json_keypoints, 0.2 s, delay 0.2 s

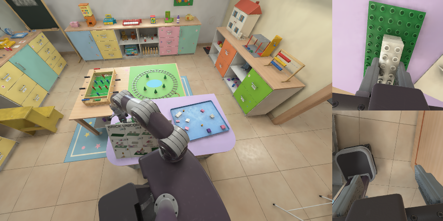R 321 -432 1032, 0 0 -100, 0 -100 0, 94. L -154 627 830, -1 0 -100, -1 -100 0, 30. Base. Head 65 56. Camera -30 66 1673, 24 51 -83, 91 -42 0
{"right": {"points": [321.2, -431.7, 1151.9, 321.1, -374.7, 1031.9, 321.1, -488.7, 1031.9]}, "left": {"points": [-153.7, 627.2, 949.6, -154.6, 601.9, 829.6, -154.1, 652.3, 829.6]}, "base": [0.0, 0.0, 0.000], "head": [1.134, 0.975]}

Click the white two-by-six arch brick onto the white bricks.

{"right": {"points": [321.5, -433.4, 1151.2, 321.4, -376.3, 1031.2, 321.4, -490.3, 1031.1]}, "left": {"points": [-152.8, 625.8, 930.3, -153.7, 605.3, 810.3, -153.3, 646.0, 810.2]}, "base": [0.0, -0.1, 0.000]}
